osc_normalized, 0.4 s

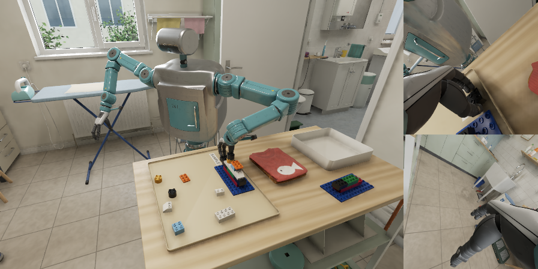R 322 -467 -4, 0 0 -100, 100 0 0, 96, tips 15 -12 123, 21 106 124, 4 106 125. L 306 312 23, 0 0 -100, 70 72 0, 41, tips 15 -19 124, 21 -75 126, 4 -75 125. Base. Camera 1133 554 604, -80 -36 -47, -40 92 -1

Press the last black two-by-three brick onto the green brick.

[0.000, 0.000, 0.000, 0.000, 0.000, 0.000, -1.00, 0.000, 0.000, 0.000, 0.000, 0.000, 0.000, 0.000, 0.000, 0.000, 0.000, 0.000, -0.010, 0.000, 0.000, 0.000, 0.45, 0.000, -0.034, 0.000, 0.000, 0.053, 0.000, 0.000, 0.044, 0.000, 0.000, 0.000, 0.000]
